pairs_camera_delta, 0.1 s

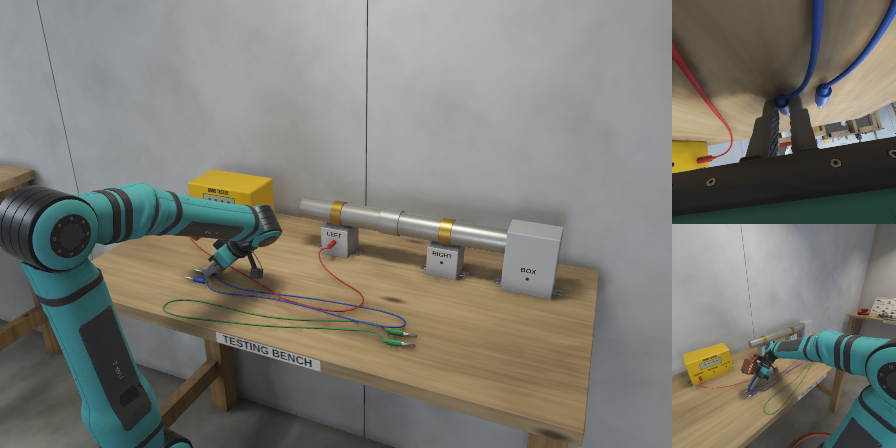R -325 121 1516, -65 52 55, -39 39 -83, 13. Camera 761, -1 -91 -42

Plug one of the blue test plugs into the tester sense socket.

position x=-2 y=-26 z=-7 rotation rx=+0.0 ry=+4.1 rz=+1.9 grip=-12
